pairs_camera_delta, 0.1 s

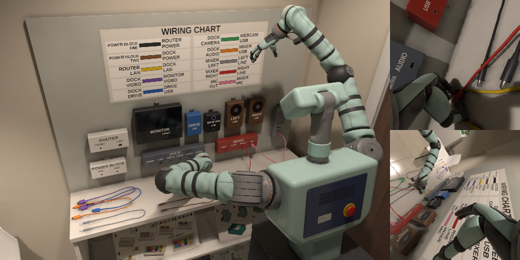R 296 -309 1223, 11 49 86, -98 20 1, 81, tips 13 -10 103, 18 89 104, 3 90 105. L 3 250 1463, -27 84 48, -2 49 -87, 7, tips 14 -25 90, 15 -54 91, 6 -36 62. Base. Camera 921, 1 -88 -48

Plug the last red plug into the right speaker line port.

R: position x=+0 y=+0 z=+1 rotation rx=-0.1 ry=+0.0 rz=+0.0 thumb thumb_x=+0 thumb_y=+0 thumb_z=+0 index index_x=+0 index_y=+0 index_z=+0 | L: position x=+1 y=+3 z=+1 rotation rx=-0.4 ry=+0.1 rz=+0.1 grip=-5 thumb thumb_x=+0 thumb_y=-4 thumb_z=+1 index index_x=+0 index_y=+4 index_z=+1 middle middle_x=+0 middle_y=+0 middle_z=+0 | base forward=+0 left=+0 turn_left=+0.0
